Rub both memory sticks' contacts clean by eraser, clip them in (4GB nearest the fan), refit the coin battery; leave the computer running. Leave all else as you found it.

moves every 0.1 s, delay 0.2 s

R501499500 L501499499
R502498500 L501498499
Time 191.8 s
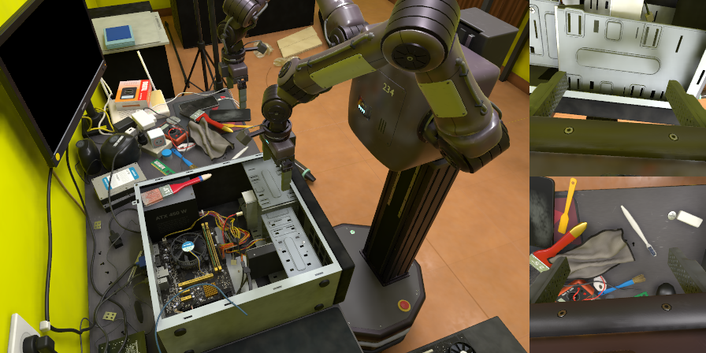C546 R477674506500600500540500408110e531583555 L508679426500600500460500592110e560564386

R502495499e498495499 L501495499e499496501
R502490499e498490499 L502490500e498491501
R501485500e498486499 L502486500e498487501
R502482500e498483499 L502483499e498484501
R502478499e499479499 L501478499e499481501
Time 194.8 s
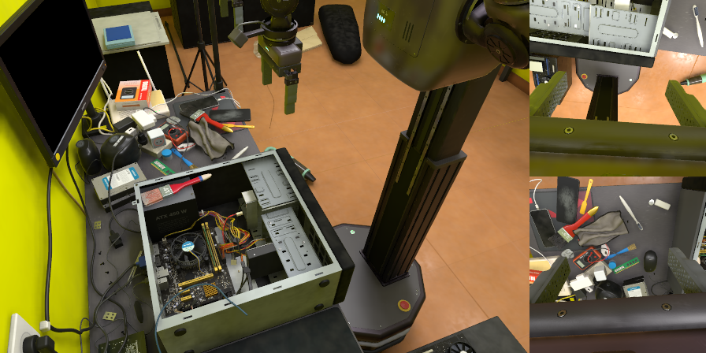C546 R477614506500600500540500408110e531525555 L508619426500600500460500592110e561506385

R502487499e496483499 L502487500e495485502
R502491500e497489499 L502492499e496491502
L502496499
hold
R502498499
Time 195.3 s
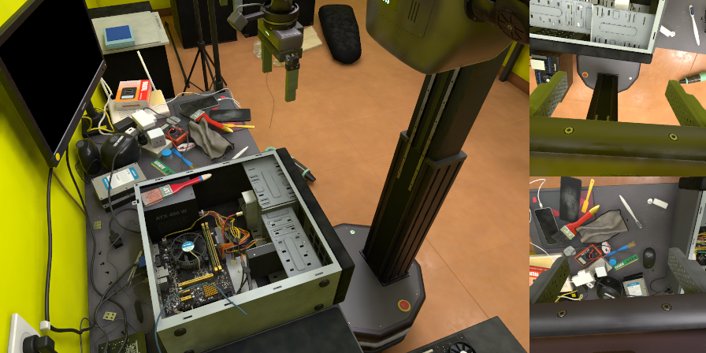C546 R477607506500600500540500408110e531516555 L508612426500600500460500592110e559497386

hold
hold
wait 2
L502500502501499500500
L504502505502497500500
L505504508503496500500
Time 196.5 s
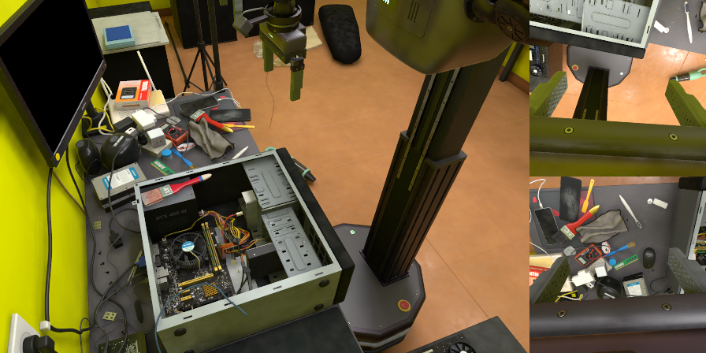C546 R477607506500600500540500408110e531516555 L511614432502600505452496588110e557499383

L513507524508487497500e486518488
L514506526509485496500e485521487
L515504528510482495500e485524485
L515502529510481493500e485527484
L514500530511479492500e485529484
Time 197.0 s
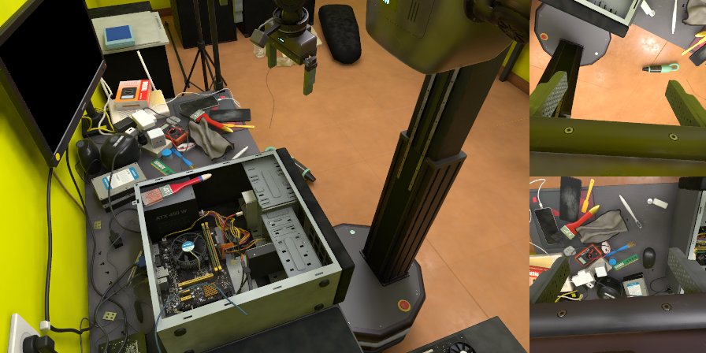C546 R477607506500600500540500408110e531516555 L516619445504598520432487573110e550508376

L514498530512477491500e486532483
L513495530512476490500e487535483
L512492529512475488500e489538483
L510489528513473486500e491541484
L507487525513471484500e494542483
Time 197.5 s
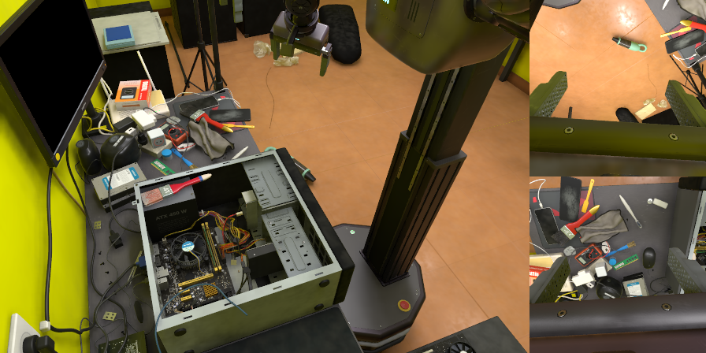C546 R477607506500600500540500408110e531516555 L522619462505590542407488536110e543525366

L503485522513469482500e497543482
L500485518513468480500e500546483
L497484514513467479500e502549484
L493484510513466477500e506549486
L490485505514466475500e510548488
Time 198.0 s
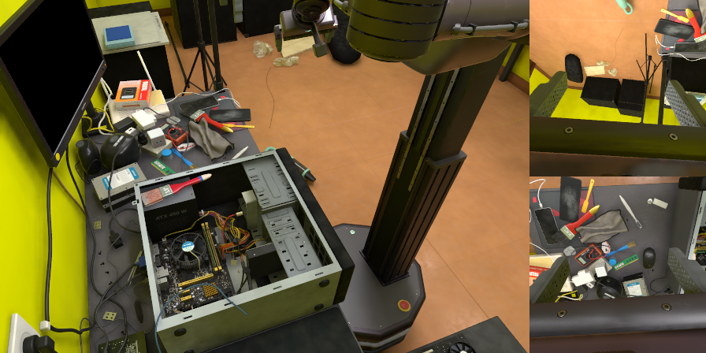C546 R477607506500600500540500408110e531517555 L524612475500576565403517481110e540548357

L487488499514466473500e515551487
L484491493514465472500e519549489
L482495488514464471500e522547491
L481500482514463470500e526546493
L480505476514463469500e529543494
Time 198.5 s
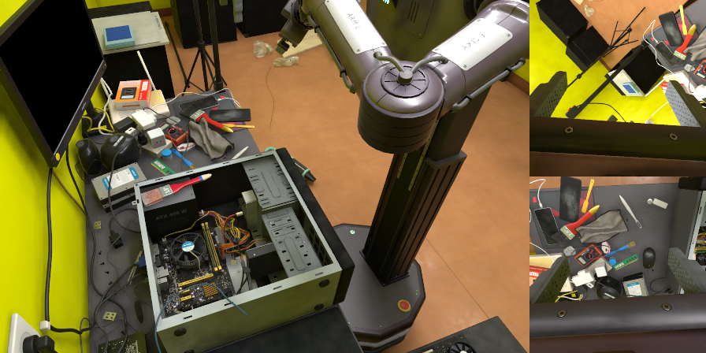C546 R477607506500600500540500408110e531516555 L517605476484559579452566442110e547575350

L481510472514464469500e532540496
L483515468513464469500e534537497
L486521464513464469500e536533498
L489526460513463470500e538530498
L494530457512463471500e540527500
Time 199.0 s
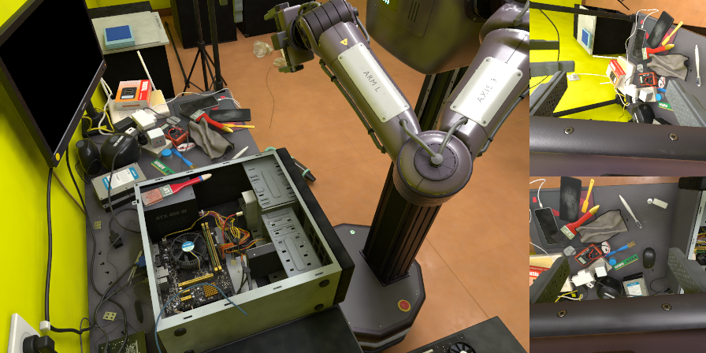C546 R477607506500600500540500408110e531516555 L506609463462553575537584459110e564598347

L498532455511464472500e540523501
L504535455510465473500e540518501
L508537454509465475500e540515501
L512538454508465476500e539513502
L517537454507466478500e538508502
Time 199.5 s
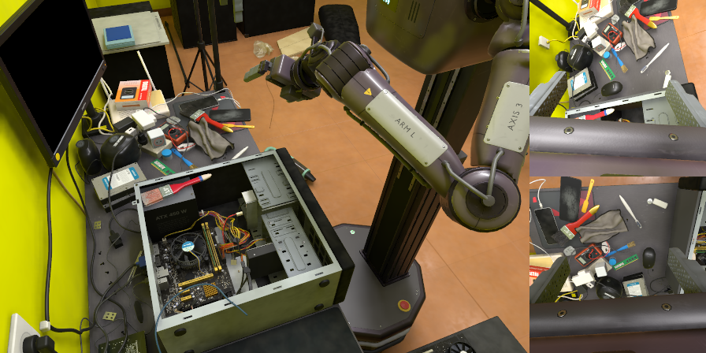C546 R477607506500600500540500408110e531516555 L504626439447563556583551522110e587611347

L522535455506467480500e537505501
L525534456505468482500e535502502
L527532458503469483500e532500502
L529528461502471485500e529498502
L530525463501473487500e528497502
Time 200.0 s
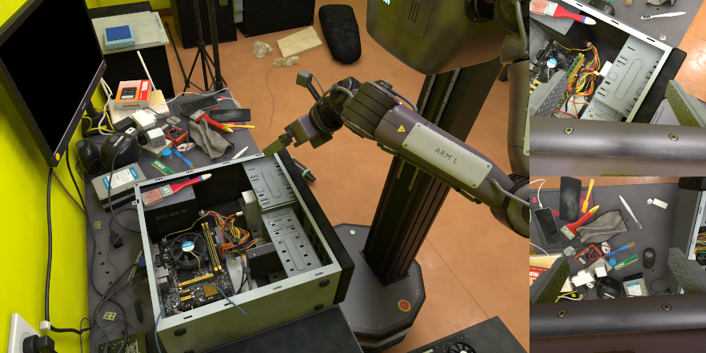C546 R477607506500600500540500408110e531516555 L514646414447579532563512576110e609615348

L530523465500475489500e525496502
L530520468499477490500e522495501
L530517471499478491500e520494502
L528514473498480493500e518493503
L526512476498483494500
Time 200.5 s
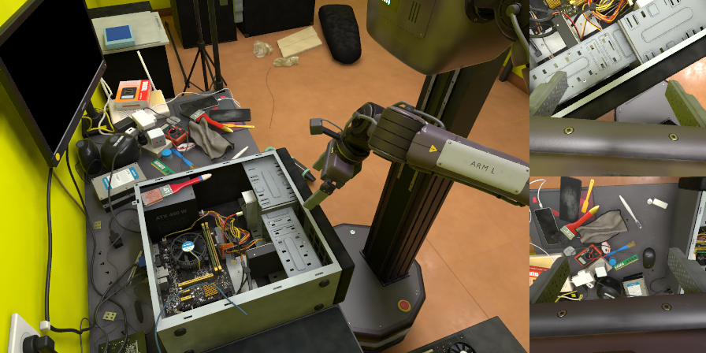C546 R477607506500600500540500408110e531516555 L530660395457590509519500598110e624613349

L523510479498485495500
L520507482497487496500
L518506485498489496500
L515504487498491497500
L512503490498493498500
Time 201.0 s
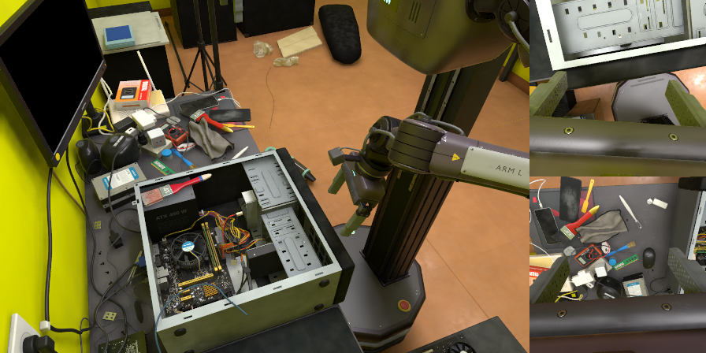C546 R478607506500600500540500408110e530516555 L543666383467594493487502599110e634608349

L509502493499496499500
L506501497500498499500
hold
hold
hold
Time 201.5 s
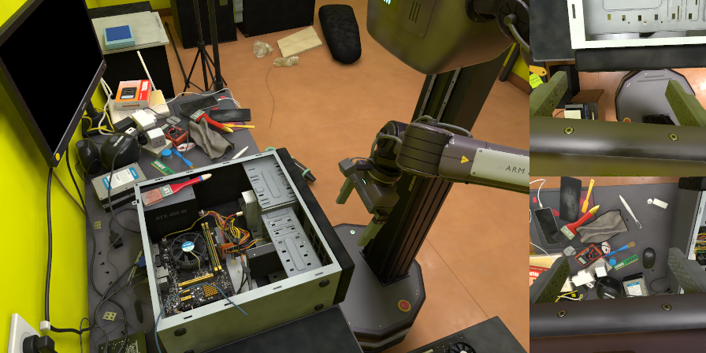C546 R477607506500600500540500408110e530516555 L549667378472595488476505597110e637607350

hold
L502500500
hold
hold
L502500499
hold
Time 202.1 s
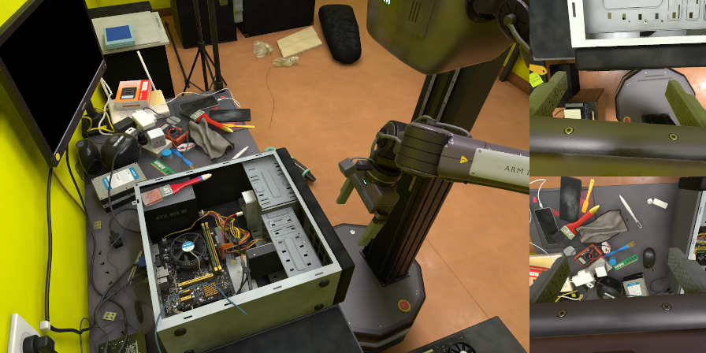C546 R477607506500600500540500408110e530516555 L549667378472595488476505597110e637607350

hold
hold
R501501499500499500500
R501505498499497500500
R502509496498494501500e495511505 L501500500
R502512494497492501500e494516507
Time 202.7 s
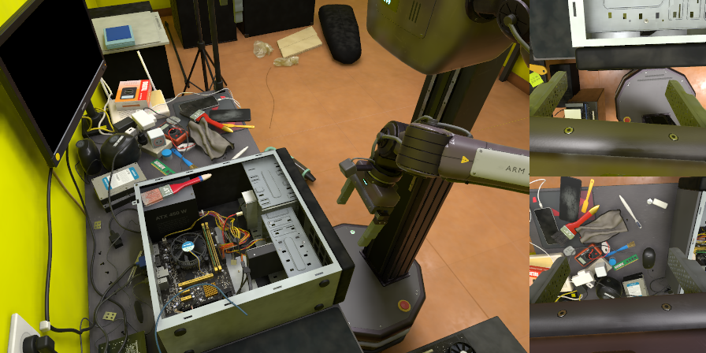C546 R477607506500600500540500408110e530516554 L549667378472595488476505597110e637607350

R502516492497490501500e492519507
R503520490496487501500e492522508
R504523488495485501500e492526509
R505525486494485502500e492532509
R506527484494484503500e494535510
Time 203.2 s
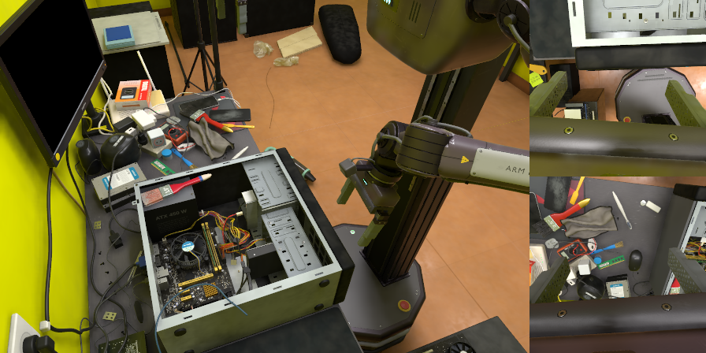C546 R478615502500600494555495417110e527525558 L549667378472595488476505597110e637607350

R507529483493483504500e496539509
R509530481493482505500e498542508
R511530480493482505500e501545508
R512530480493483506500e506547506
R513529480493483507500e511548505
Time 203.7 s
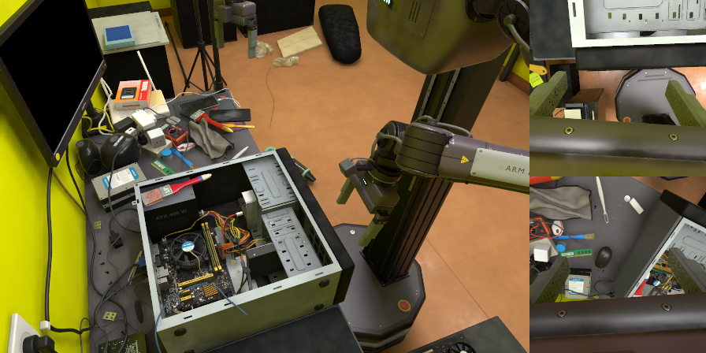C546 R481631493498598482579490439110e524545563 L549667378472595488476505597110e637607350

R515528480494484508500e515549503
R516527482495486508500e519549500
R517525483495487508500e524548497
R517523484496487508500e528546495
R517522486498489509500e531543493
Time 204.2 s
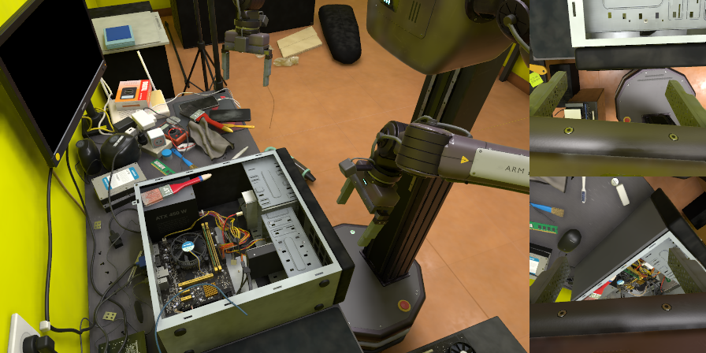C546 R488648483494595469594495467110e531572566 L549667378472595488476505597110e637607350

R517520488499491508500e534540491
R518519491500492507500e536536488
R518517494501492507500e537531486
R518516497503493506500e537527485
R518514498504494505500e536523483
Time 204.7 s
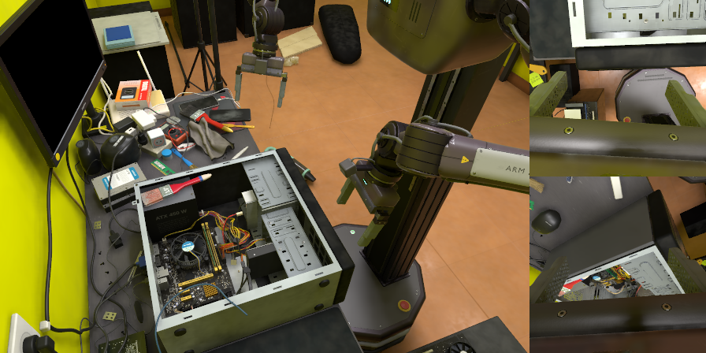C546 R497660476487592463599508487110e549595562 L549667378472595488476505597110e637607350

R517513500504495504500e535519483
R517512501504496503500e533515483
R517510502504497502500e530512484
R515509503504497501500e526509484
R514508504504497501500e522506484
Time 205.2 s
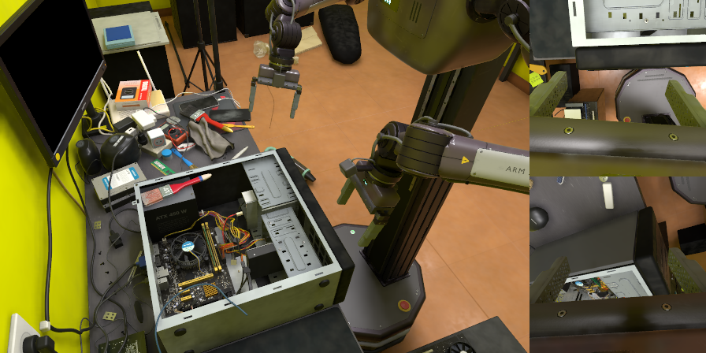C546 R506668475483593467598518498110e569606553 L549667378472595488476505597110e637607350

R512506504504497500500e519505487
R510504503503498500500e514504490
R508503502502499500500e511502493
R505502502e507501495
R503501501501500500500e503500497
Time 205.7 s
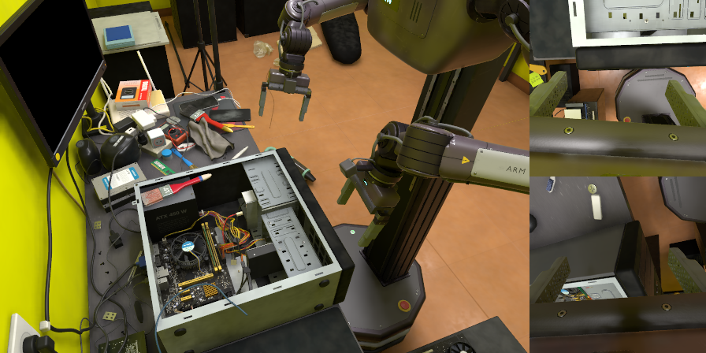C546 R513672477483595473598519505110e581610546 L549667378472595488476505597110e637607350

Re500500499
hold
hold
hold
hold
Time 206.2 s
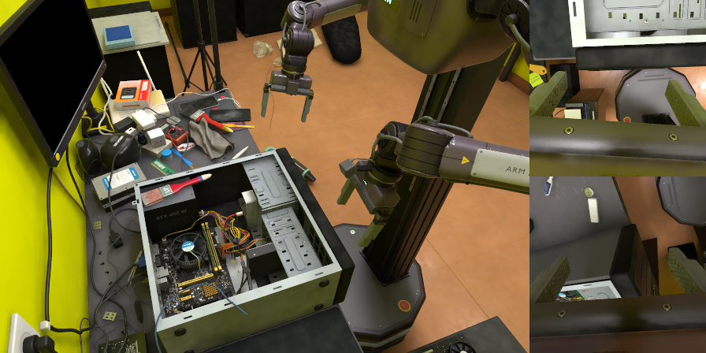C546 R514673477484595474598518505110e583610545 L549667378472595488476505597110e637607350

hold
R502499501
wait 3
B502498500
B509493499
B520486498
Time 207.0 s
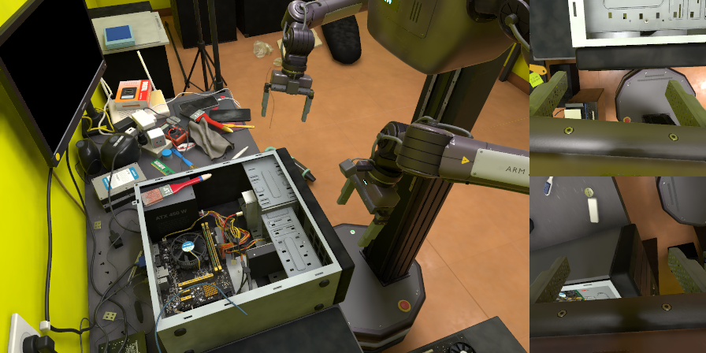C546 R514672477484595474598519505110e584610545 L549667378472595488476505597110e637607350

B530478497
B538471496
B544466496
B549464495
B550463495
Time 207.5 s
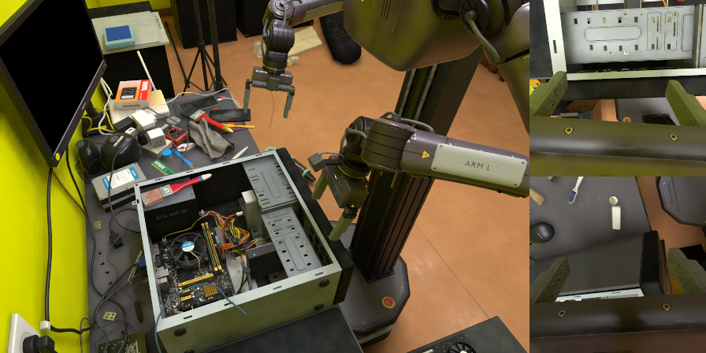C546 R497672483483595474598519504110e570610549 L531667383471595489477505597110e621608354

B550463495
B548464495
B544467496
B537472496
B529478497
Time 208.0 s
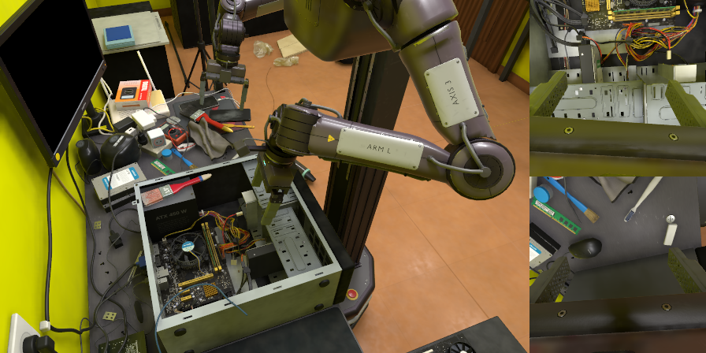C546 R464672493483595475598518503110e539610557 L496668392472595489479505598110e587607361

R504498499 B520485498
L505499498500500501500 B510492499
hold
hold
L502501500
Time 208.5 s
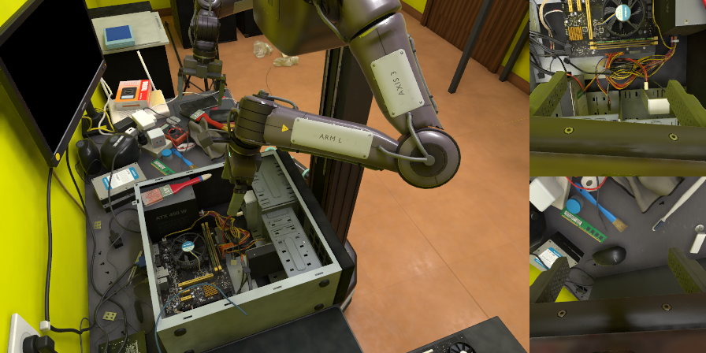C546 R450672498483595475598518502110e523609562 L481667397471595489480505598110e569606365

hold
hold
hold
hold
L502499500
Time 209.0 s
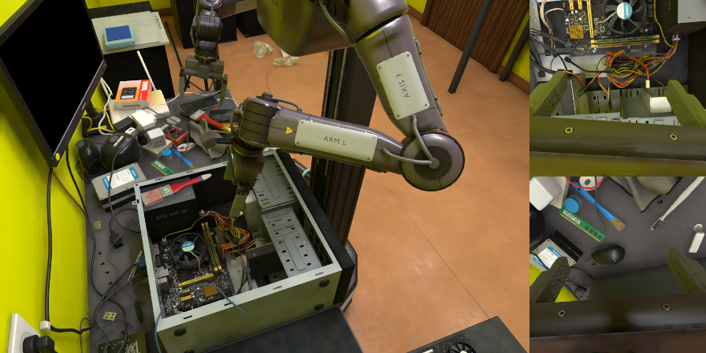C546 R451672497483595475598518502110e523610562 L482668397471595489480505598110e569607365

hold
R502500500500500500460 L501500500500500500460
R508508495499500499460 L497506498506500500460
R520520486498501497460 L492514494514499501460
R529528480497501497500 L489519489520499502500
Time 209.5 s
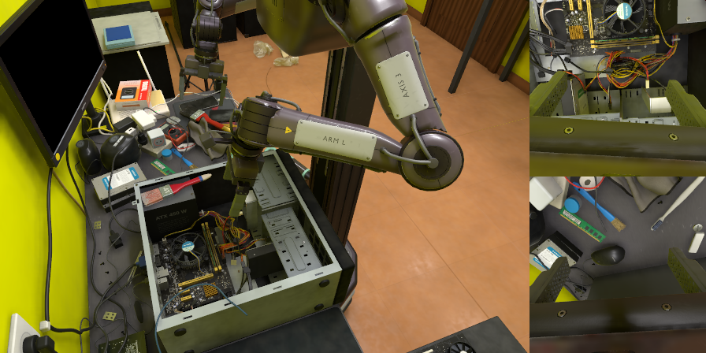C546 R451673497483595475598518502110e522610562 L482668397471595490480504598110e569607365

R531529478497501497500 L488519488522500502500
R531529479497501497460 L488518489522499502460
R531530480497501496460 L487518493521499502460
R530530481497501496466 L487521499521499501460
R530530480497501496500 L486525506521500500469
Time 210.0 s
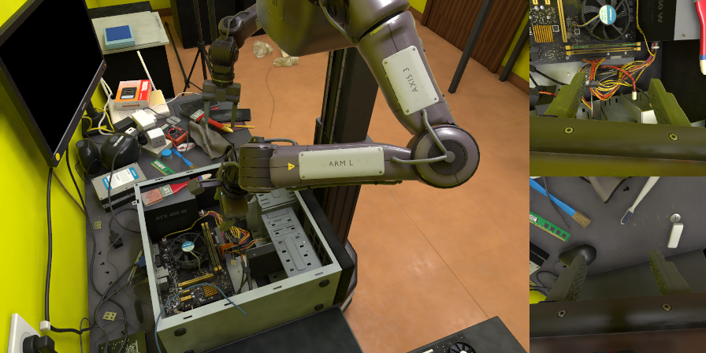C546 R467688486489595470599511500063e531606561 L475678391468591525479467592063e570602361

R530530480496501496500 L485529515520501498500
R530529480496501497500 L485532524519501496500
R530529480497501497500 L485533530518501495500
R530530480497501496500 L485533531518502495500
R522521485 L490523523513501497500
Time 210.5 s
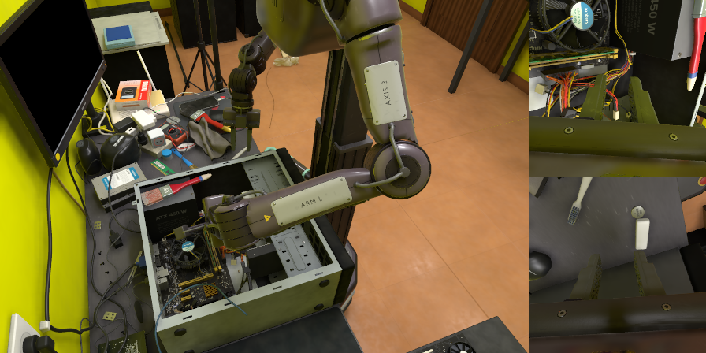C546 R483705475496594465600504497036e533608557 L467694398470576558478435573025e557613366

R510509494499500499500 L496510510
R503501500
hold
L502499500
hold
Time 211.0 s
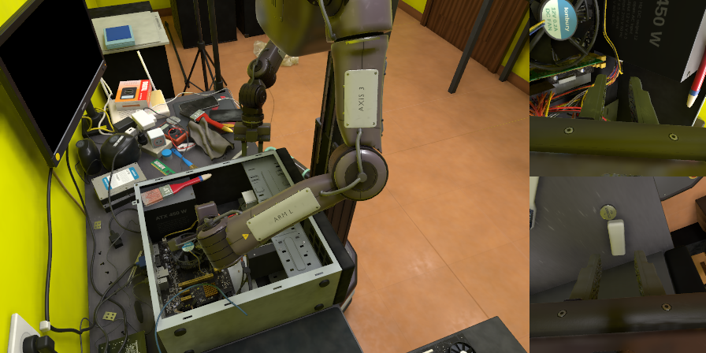C546 R491712470499593463600500497036e533611553 L463702405473567569477426563025e544619371

hold
R499500501
R499500501
hold
hold
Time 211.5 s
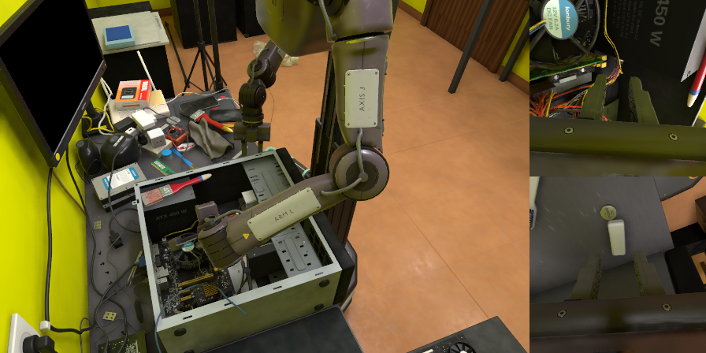C546 R490712470499593463600500497036e533611553 L463702405473567569476426563025e544619371

R500512496 L499507511
R500523491 L498514522
R500525490e495513483 L497515525501501500500
R500521492 L497514522
R501516495 L498511517500500500500
R501510497500500500473 L499509511
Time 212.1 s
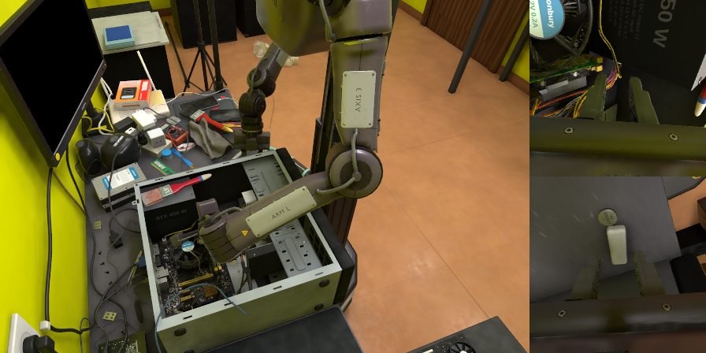C546 R490720467499593463600500497036e531615548 L462707412474567570477425562025e541622374

R501505499 L500507504
L500505500
L500504501
L500504502
hold
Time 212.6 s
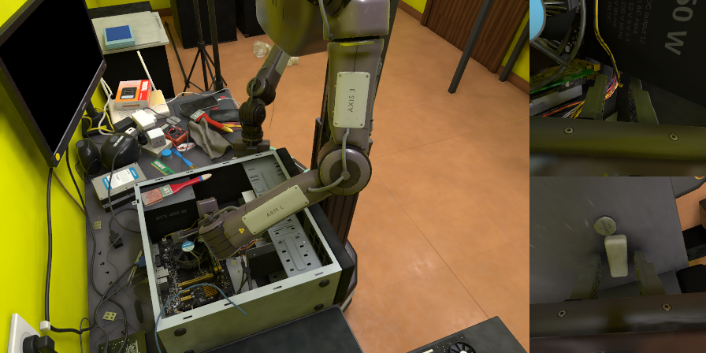C546 R490726465499593463600500497036e530618544 L461711417474566570477425562024e539623377

L499503503
L499499504
L498496504
L496496501
L495498497
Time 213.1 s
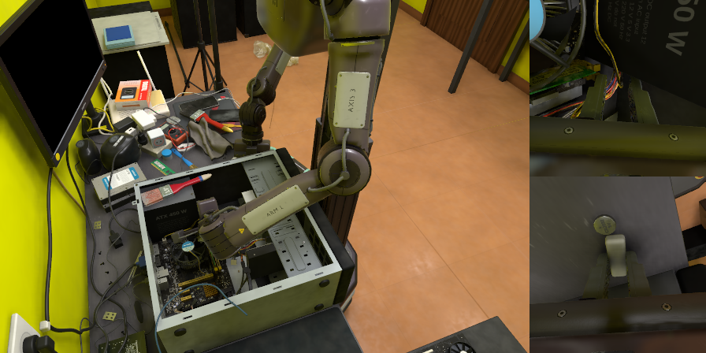C546 R490726465499593463600500497018e530618544 L461711417474567570477426563025e539623378

L497502495
L500504497
L501504501
R501500500 L501504503
hold
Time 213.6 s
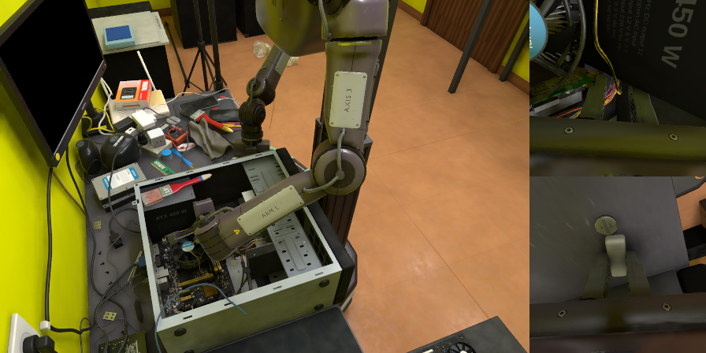C546 R490725465499593463600500497018e530618544 L458711416474566570477425562024e536623377

hold
L500502504
L500498504
L503491497
L506483488
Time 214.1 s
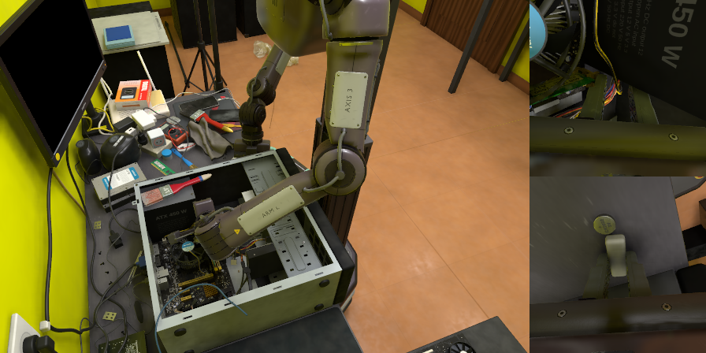C546 R490726465499593463600500497018e530618544 L458711416474567570477426563025e536623378

L508479482
L508480482
L506488489
hold
L500499501
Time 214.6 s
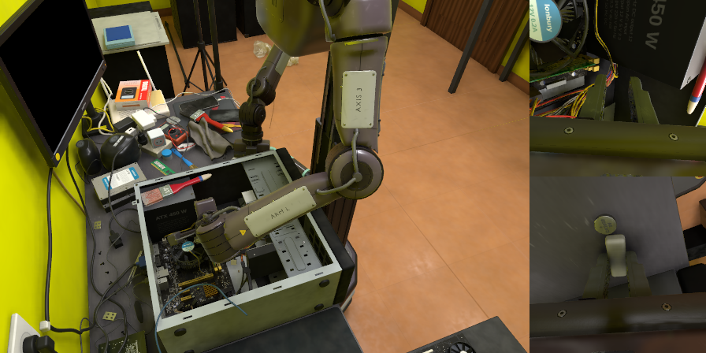C546 R490726465499593463600500497018e530618544 L461703409474567570477426563025e542621373

hold
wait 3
R501500501 L500499502
hold
hold
hold
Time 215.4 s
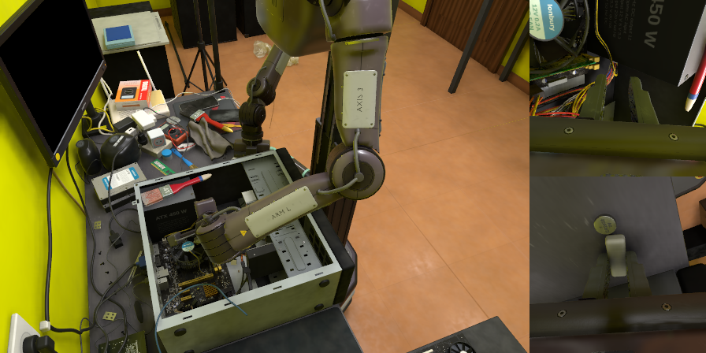C546 R490726465499593463600500497018e530618544 L461702409474567570477425562025e543620372

R502487503 L501507508
R501474506 L500514515
R499462511500499500500 L500515517
R496456514499495502500 L499513515
R490462512497481509500 L498510512
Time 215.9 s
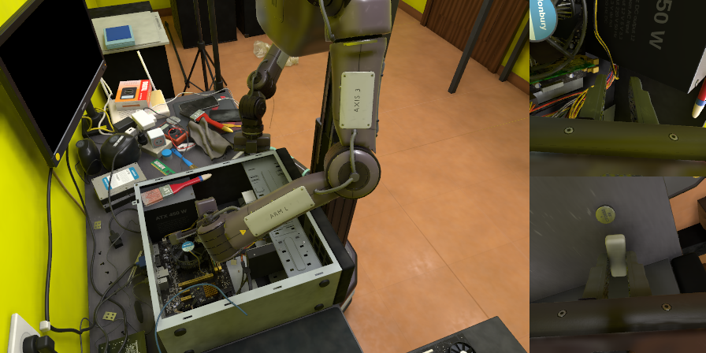C546 R490718467499593463600500497018e531616547 L461706413474566570477425562025e542622374

R486470507496468515500e478490531 L499508509
R483473505495462518500e470493530 L500507503
R482474504495461518500e465493529 L500506499
R482474504495461518500e462492527 L501504499
R482474504495461518500e461490524 L500504500
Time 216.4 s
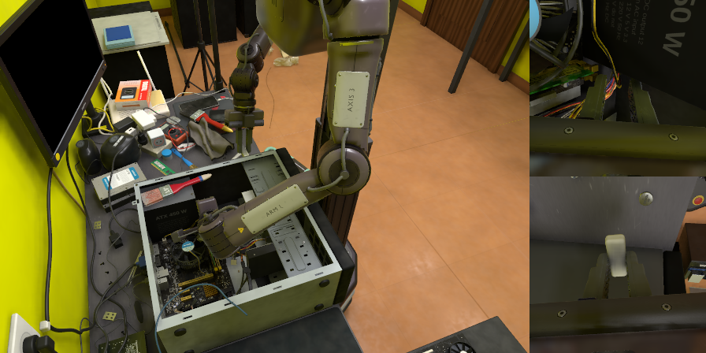C546 R483699471498590456587523543018e524608563 L460711418474566570477425562024e539623378

R483474503494462518500e462488521 L500504501
R484473502493464517500e464487518
R486473501488469515500 L500500502
R488473499483474512500 L499496503
R491472497481476511500 L496496501
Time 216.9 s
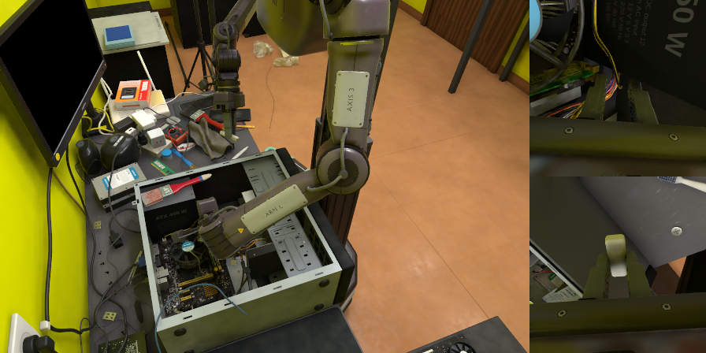C546 R474685472504583445527552581018e503602575 L460712418474566570477425562024e538623378

R493473496481476511500 L495499497
R496478494480476511500 L498502495
R500484492480477512500 L500504496
R503490491481479519500 L501504499
R503495491482482527500 L501505501
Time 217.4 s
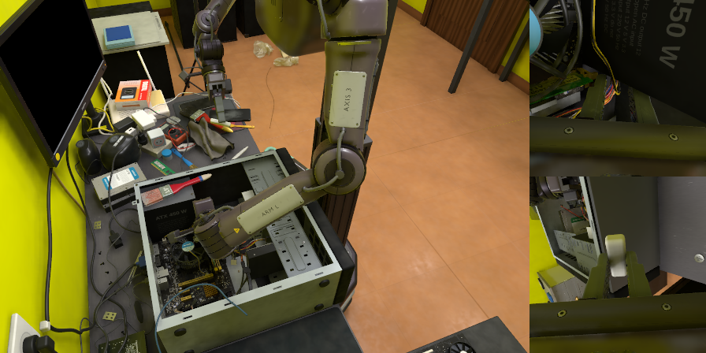C546 R469672470520561424479579558018e491594580 L458711417474566570477425562024e537623378

R504499490482484531500
R506501489481484531500
R507504488481483531500e501513492 L500502503
R509506487481483532500 L500498503
R511507487481484532500 L503491496
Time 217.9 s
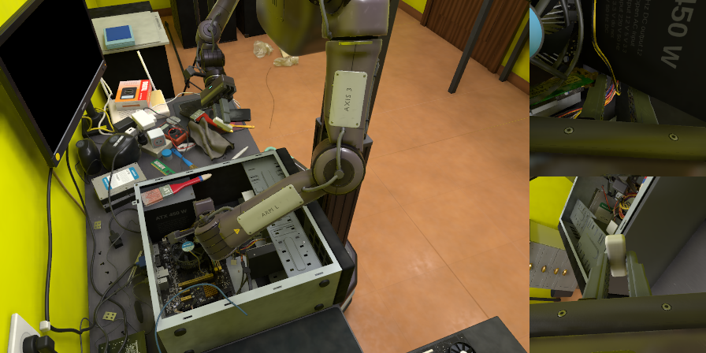C546 R472670465522542412427567514018e489596579 L458712417474566570477425562024e536623378

R512506489482484530500 L506484488
R510505491486487524500 L507484486
R508504494490491517500 L506488490500500500500
R506503494492493514500e484502494 L504491492
R505502494493493513500e468494496 L503491492
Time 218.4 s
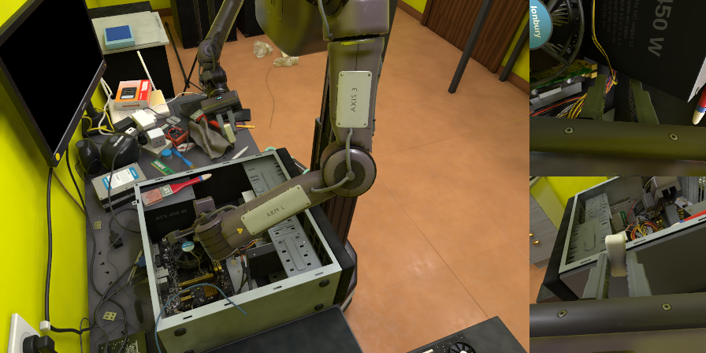C546 R477674459530525408405521475018e486604573 L460706413474567570476426563025e540622375

R504502497494494511500e461489497 L503492493
R502502500496497507500e475492498 L502495496
R503501501
R504500501 L502499500
hold
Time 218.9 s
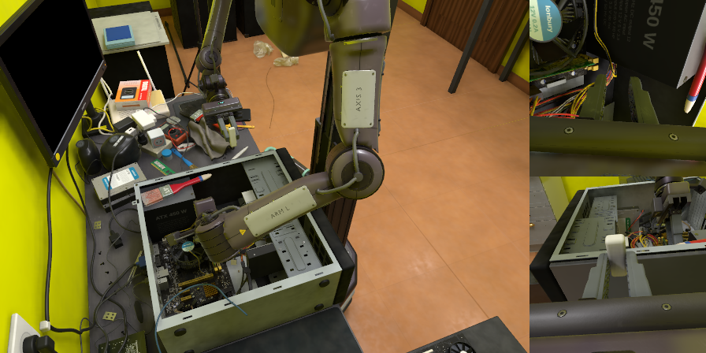C546 R478675457534521408406500465018e472602571 L461702409474567570476426563025e543620373

hold
hold
L500500500
R501499499
L501500500
